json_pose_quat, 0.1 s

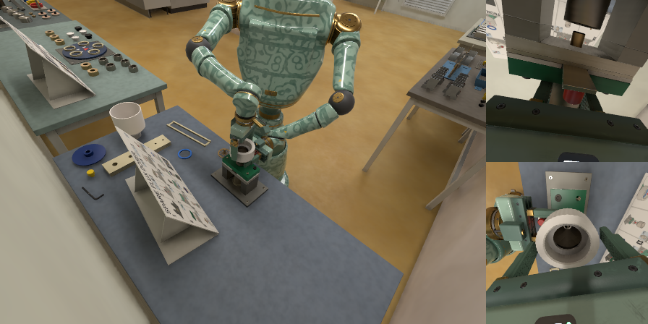R 545 -36 205, 0 0 -100, 97 -26 0, 106. L 542 -34 135, 86 -50 0, 50 86 0, 39. Base. Camera 1162 80 792, -68 -12 -73, -25 97 7
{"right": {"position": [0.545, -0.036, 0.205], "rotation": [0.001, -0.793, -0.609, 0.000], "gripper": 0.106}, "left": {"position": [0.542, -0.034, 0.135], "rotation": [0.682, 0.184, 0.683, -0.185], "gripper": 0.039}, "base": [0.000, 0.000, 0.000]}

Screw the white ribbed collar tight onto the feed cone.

{"right": {"position": [0.545, -0.035, 0.205], "rotation": [0.001, -0.612, -0.791, 0.001]}, "left": {"position": [0.542, -0.034, 0.136], "rotation": [0.683, 0.184, 0.683, -0.186], "gripper": 0.030}}
